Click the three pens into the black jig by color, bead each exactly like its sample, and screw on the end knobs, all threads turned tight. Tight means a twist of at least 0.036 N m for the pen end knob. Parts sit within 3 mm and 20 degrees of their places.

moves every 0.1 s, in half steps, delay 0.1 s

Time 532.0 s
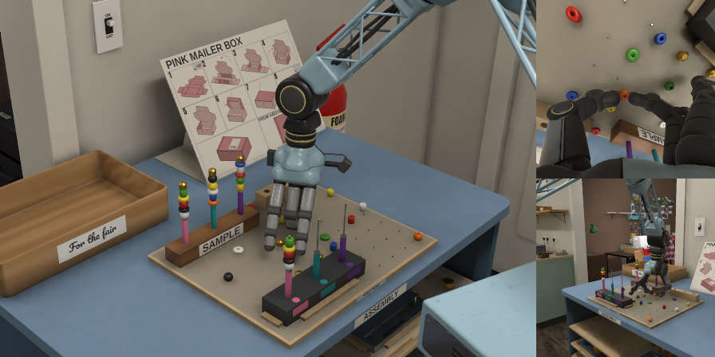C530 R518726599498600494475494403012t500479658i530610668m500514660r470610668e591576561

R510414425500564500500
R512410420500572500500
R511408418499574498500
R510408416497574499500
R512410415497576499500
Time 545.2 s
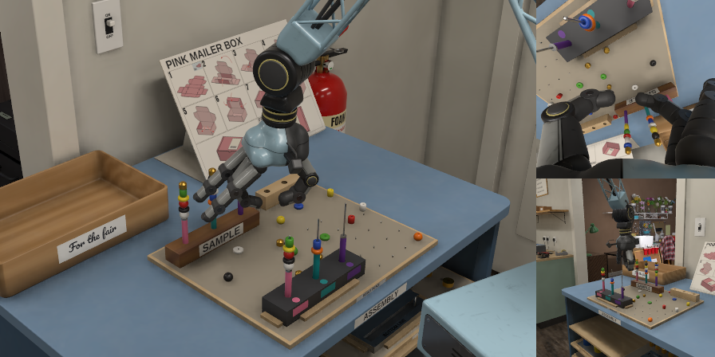C530 R503700568492599506407495463030t500472658i530624657m500526660r470625657e575541524

R444600548506428506500
R448596546506434506500
R458584535504448507500
R471570526503464505500
R485542511502480503500
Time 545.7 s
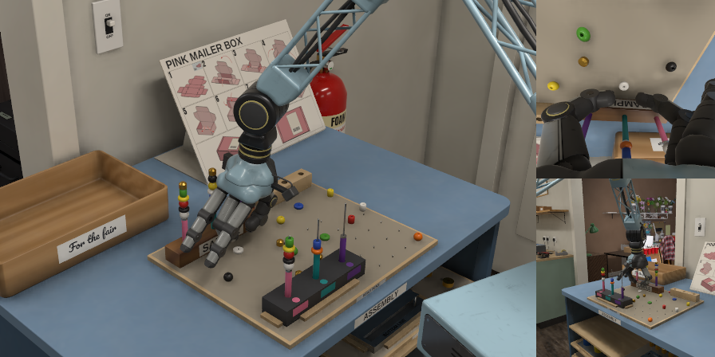C530 R490723580486599503442494419030t500472658i530625657m500526660r470625657e571566547

hold
hold
hold
R500512500
R500524500
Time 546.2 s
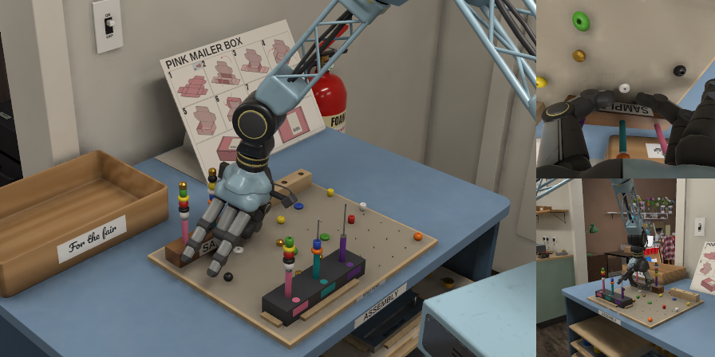C530 R489727580485599503447494416030t500472658i530625657m500526660r470625657e570571550

R500528500
R501522502
R500514500
hold
hold
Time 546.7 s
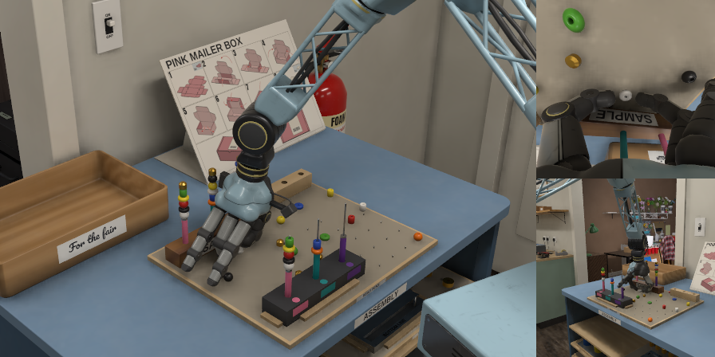C530 R489732581485599503446494416030t500472657i530625657m500526660r470625657e568574552

Rt500501500m500499500
Rt500505500m500495500
hold
R499502498m500495500
Rt500503500m500495500
Rm500495500
